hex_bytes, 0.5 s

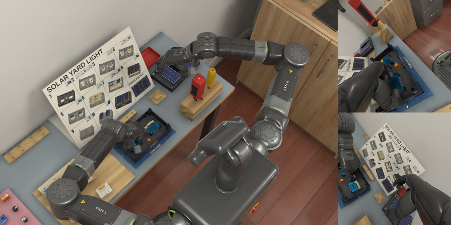R 95 1301 927, 0 100 0, -95 0 31, 66, tips 15 6 124, 24 88 125, 6 88 125, -10 40 66, -21 40 59. L -39 1499 727, -8 99 -8, -68 -11 -73, 21, tips 16 -22 106, 17 -72 108, 6 -43 74, -10 -40 66, -21 -39 59. Base. Camera 2347, 6 86 50, 100 -6 0

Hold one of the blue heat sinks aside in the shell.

80080080080080080071B80187280080077980080078F800800800800800800800800800800800800800D988117C080081483D7F5800800800800800800800800800800800800
